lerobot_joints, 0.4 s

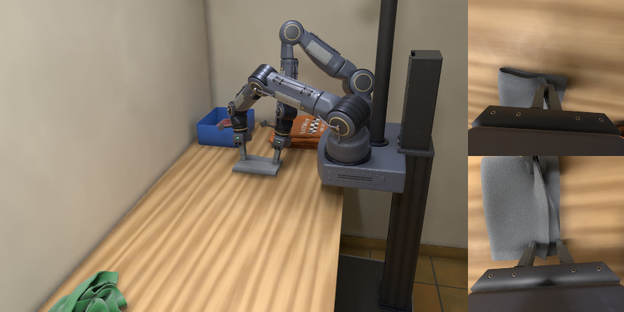R joints -20 58 -6 124 -117 17 129, 379 -86 27, 21 3 -98, 5 -100 -2, 40. L joints -22 84 10 55 -33 64 50, 523 -74 28, -11 10 -99, 6 -99 -10, 8. Torso joints 576. Base. Camera -42 1522 809, 33 -85 -41, -94 -33 -5
{"right_j1.pos": -20.1, "right_j2.pos": 58.0, "right_j3.pos": -6.4, "right_j4.pos": 123.6, "right_j5.pos": -117.1, "right_j6.pos": 17.3, "right_j7.pos": 129.2, "right_grip.pos": 37, "left_j1.pos": -22.3, "left_j2.pos": 83.7, "left_j3.pos": 9.6, "left_j4.pos": 54.9, "left_j5.pos": -33.4, "left_j6.pos": 64.0, "left_j7.pos": 50.5, "left_grip.pos": 7, "t1.pos": 575.7, "forward.pos": 0.0, "left.pos": 0.0, "turn_left.pos": 0.0}

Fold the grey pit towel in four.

{"right_j1.pos": -18.5, "right_j2.pos": 57.6, "right_j3.pos": -6.2, "right_j4.pos": 124.0, "right_j5.pos": -118.6, "right_j6.pos": 17.8, "right_j7.pos": 129.1, "right_grip.pos": 42, "left_j1.pos": -22.4, "left_j2.pos": 83.7, "left_j3.pos": 9.6, "left_j4.pos": 54.8, "left_j5.pos": -33.4, "left_j6.pos": 64.0, "left_j7.pos": 50.5, "left_grip.pos": 5, "t1.pos": 575.6, "forward.pos": 0.1, "left.pos": -0.1, "turn_left.pos": 0.0}
